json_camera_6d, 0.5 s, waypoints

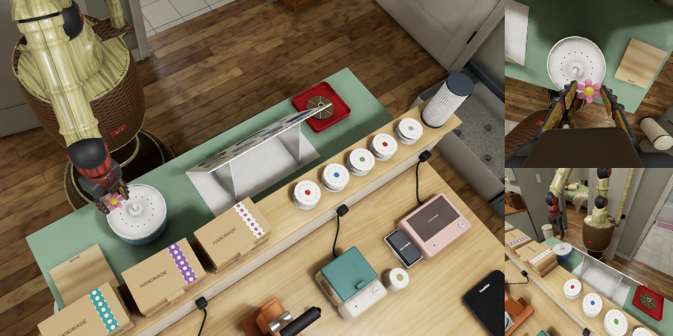R -378 88 1198, -9 45 89, -57 71 -41, 48. Base. Camera 2114, 8 -44 -89
{"arm": {"position": [-0.378, 0.088, 1.198], "rotation": [0.820, 0.539, -0.192, -0.565, 0.713, -0.414], "gripper": 0.048}, "base": [0.000, 0.000, 0.000]}

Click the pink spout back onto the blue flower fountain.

{"arm": {"position": [-0.332, 0.087, 1.216], "rotation": [0.825, 0.528, -0.199, -0.560, 0.720, -0.411], "gripper": 0.036}, "base": [0.000, 0.000, 0.000]}
